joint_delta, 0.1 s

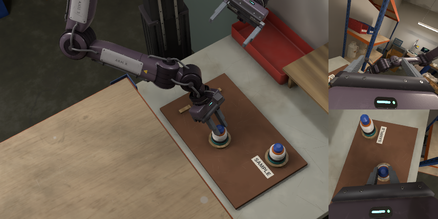R joints 9 29 -54 97 -13 -50 -135, 437 -34 90, 45 24 -86, 47 -88 -1, 29. L joints -37 0 20 136 -76 5 -149, 317 58 378, 48 -88 -7, -82 -47 32, 110. Torso joints 905. Base. Camera 1231 -412 1429, -57 15 -81, 38 92 -10

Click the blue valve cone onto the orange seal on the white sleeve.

R500501499503502498500471 L499500500500500500499500 B500500500
